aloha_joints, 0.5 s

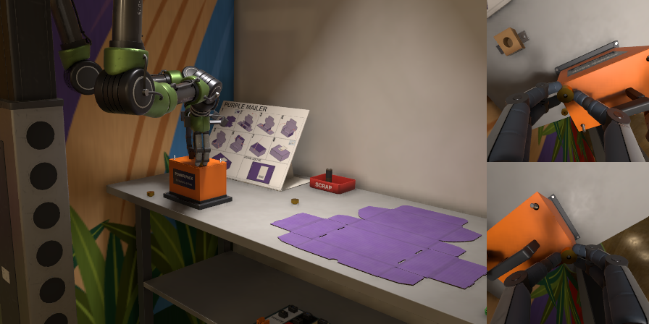R joints -20 -14 109 29 -66 131, 383 -63 946, 0 -1 -100, -45 -89 1, 15, tips 0 -17 144, 12 15 146, -12 15 146. L joints -13 7 86 39 -102 80, 462 61 943, 1 0 -100, -48 -87 0, 15, tips 0 15 144, 12 -18 146, -12 -17 146. Torso joints 813. Base. Camera -584 -1236 1285, 68 70 -22, 72 -70 1
[-0.234, 0.118, 1.506, 0.683, -1.780, 1.390, 0.12, 0.000, 0.015, 0.144, 0.012, -0.018, 0.146, -0.012, -0.017, 0.146, -0.341, -0.253, 1.897, 0.501, -1.152, 2.292, 0.12, 0.000, -0.017, 0.144, 0.012, 0.015, 0.146, -0.012, 0.015, 0.146, 0.813, 0.000, 0.000, 0.000]

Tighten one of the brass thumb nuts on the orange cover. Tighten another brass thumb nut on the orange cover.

[-0.242, 0.006, 1.643, 0.645, -1.386, 1.921, 0.19, 0.000, 0.020, 0.144, 0.012, -0.023, 0.146, -0.012, -0.021, 0.145, -0.280, -0.151, 1.807, 0.691, -1.573, 1.697, 0.24, 0.000, -0.025, 0.144, 0.012, 0.023, 0.146, -0.012, 0.024, 0.146, 0.813, 0.000, 0.000, 0.000]
